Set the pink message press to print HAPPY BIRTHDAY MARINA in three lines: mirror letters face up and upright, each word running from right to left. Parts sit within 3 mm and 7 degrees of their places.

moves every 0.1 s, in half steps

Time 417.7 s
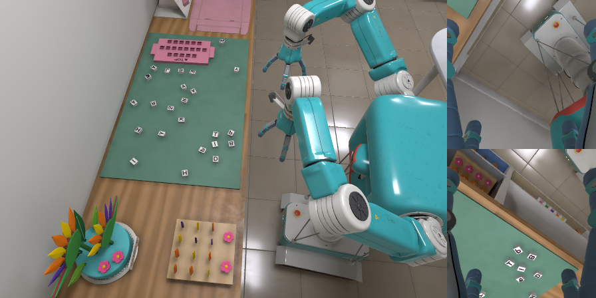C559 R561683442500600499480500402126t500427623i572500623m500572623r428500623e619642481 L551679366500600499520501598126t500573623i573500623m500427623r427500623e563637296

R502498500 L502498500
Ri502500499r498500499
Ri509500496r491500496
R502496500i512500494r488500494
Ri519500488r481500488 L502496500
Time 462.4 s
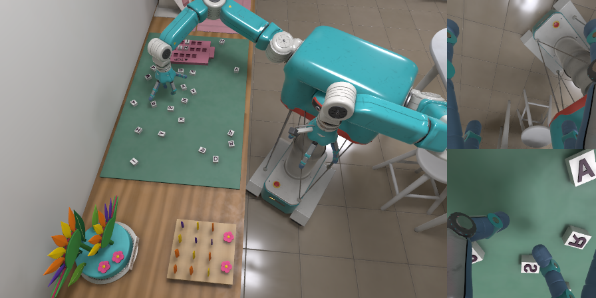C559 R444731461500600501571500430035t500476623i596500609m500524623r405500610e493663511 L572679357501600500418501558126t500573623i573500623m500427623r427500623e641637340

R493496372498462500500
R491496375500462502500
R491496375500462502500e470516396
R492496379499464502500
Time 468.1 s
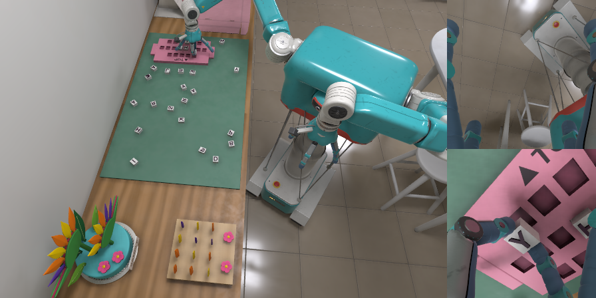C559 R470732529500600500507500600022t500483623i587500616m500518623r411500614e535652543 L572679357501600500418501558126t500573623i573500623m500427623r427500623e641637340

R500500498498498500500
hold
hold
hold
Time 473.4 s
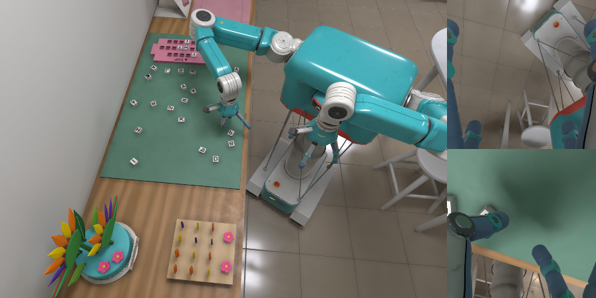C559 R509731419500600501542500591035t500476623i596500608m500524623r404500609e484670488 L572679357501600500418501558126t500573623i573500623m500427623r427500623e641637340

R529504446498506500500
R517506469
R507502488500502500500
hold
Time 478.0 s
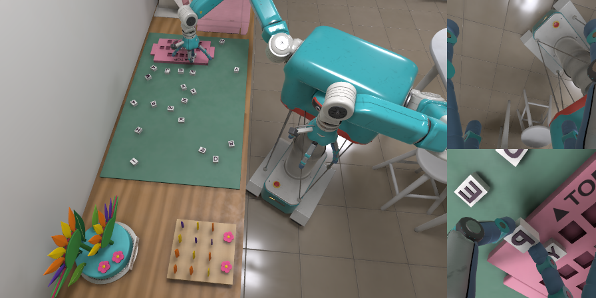C559 R466731518500600500511500599022t500483623i589500614m500518623r411500614e529650540 L572679357501600500418501558126t500573623i573500623m500427623r427500623e641638340

R469502569500492500500
R480504548500494502500
R489502525
hold
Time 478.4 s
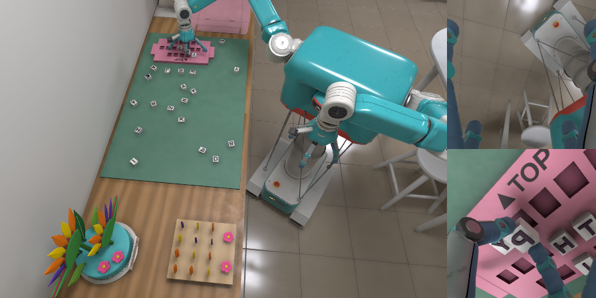C559 R462732529500600500506500600022t500483623i589500614m500518623r411500614e528652540 L572679357501600500418501558126t500573623i573500623m500427623r427500623e641637340

hold
hold
hold
R502506500
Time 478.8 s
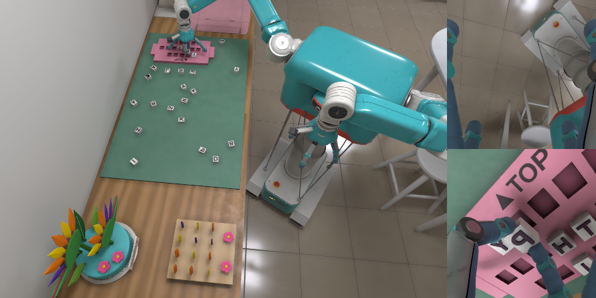C559 R461732529500600500506500600022t500483623i589500614m500518623r411500614e527652540 L572679357501600500418501558126t500573623i573500623m500427623r427500623e641637340

R501512498
R501512498
R500510500
R500510502
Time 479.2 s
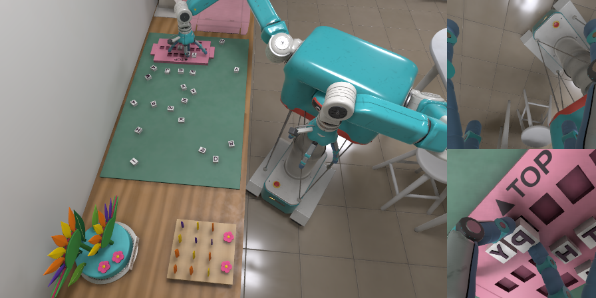C559 R461735529500600500506500600022t500483623i589500614m500518623r411500614e526653540 L572679357501600500418501558126t500573623i573500623m500427623r427500623e641637340

R500508502
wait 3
Rt500502499m500497499
Rt500501500m500499500
Rt500498500m500502500
Rt500497500m500503500
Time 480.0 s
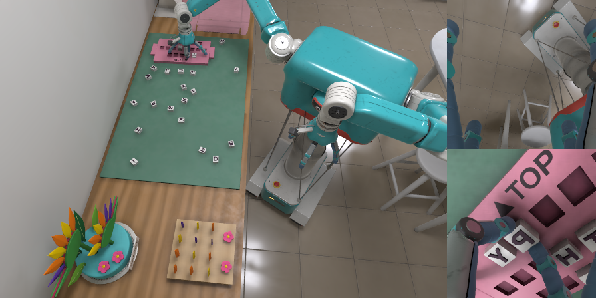C559 R461736529500600500506500600023t500482624i589500614m500519624r411500614e526653539 L572679357501600500418501558126t500573623i573500623m500427623r427500623e641637340

Rt500496500m500504500
Rt500496500i501500499m500503500r499500499
Ri504500497m500501500r496500497
Ri505500497r495500496
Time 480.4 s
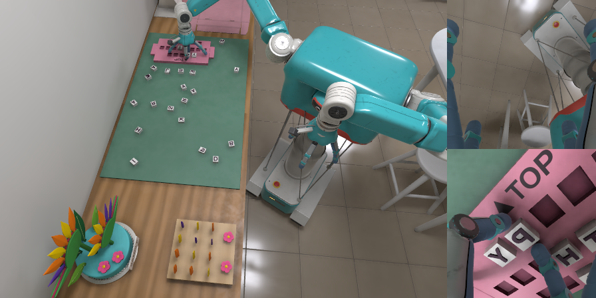C559 R461736529500600500506500600031t500478624i590500613m500522624r410500613e526653539 L572679357501600500418501558126t500573623i573500623m500427623r427500623e641637340

R500490500t500498500i504500497m500501500
R500474500i503500497r497500498
R504468491500496500500m500502500
R508476472500492500500i503500497r498500498
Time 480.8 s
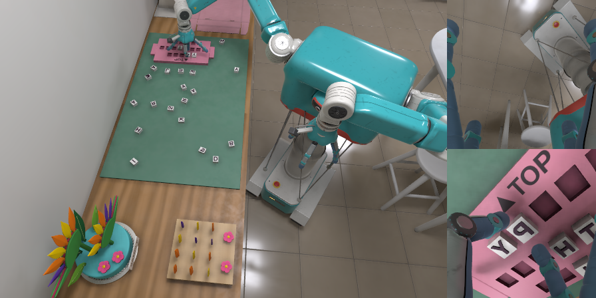C559 R461733529500600500506500600033t500476624i593500612m500523624r405500610e527652540 L572679357501600500418501558126t500573623i573500623m500427623r427500623e641637340

R511488442500486500500i503500497
R515496412500478500500e489502496
R518498393500472500500
R518496385500470500500r500500501
